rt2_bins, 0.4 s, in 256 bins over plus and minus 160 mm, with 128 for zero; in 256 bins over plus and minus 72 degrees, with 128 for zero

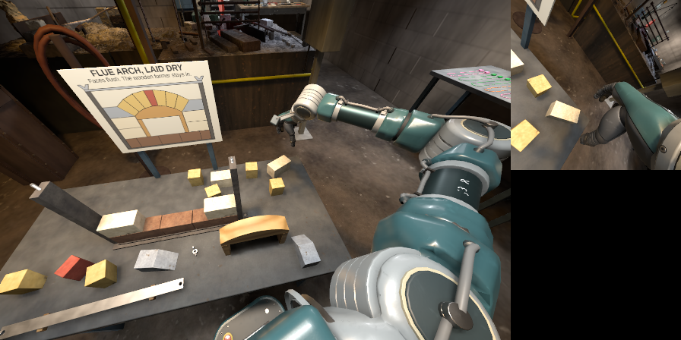R 550 -418 258, -1 -17 -98, 100 -7 0, 81, tips 16 -1 125, 23 95 126, 6 95 126, -10 40 66, -21 39 59. Base. Camera 122 -43 683, 58 -32 -75, -48 -88 0

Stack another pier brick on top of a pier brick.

0 139 123 92 128 128 133 40 128 128 128 128 128 128 128 128 128 128 128 128 128 128 128 128 128 128
